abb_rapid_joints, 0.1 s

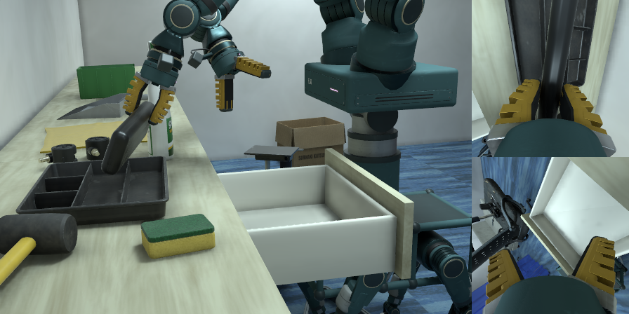R joints -46 75 -14 65 43 60 151, 462 327 317, -38 49 -78, 58 -54 -62, 87. L joints 23 46 3 81 142 -23 84, 684 419 306, 44 10 -89, 89 -20 42, 27. Torso joints 106. Camera 686 1496 485, -16 -96 -25, -98 17 -4
T_ROB_R: MoveAbsJ [-45.7,74.8,-13.6,65.3,43.3,59.7,150.8], vmax, fine, tool0;
T_ROB_R: g_MoveTo 87.0;
T_ROB_L: MoveAbsJ [23.3,45.5,2.8,80.9,142.3,-23.2,84.3], vmax, fine, tool0;
T_ROB_L: g_MoveTo 26.8;
Set_torso [105.9];

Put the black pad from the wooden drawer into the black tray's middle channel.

T_ROB_L: MoveAbsJ [19.3,52.9,1.8,65.8,140.8,-37.8,88.9], vmax, fine, tool0;
T_ROB_L: g_MoveTo 6.0;
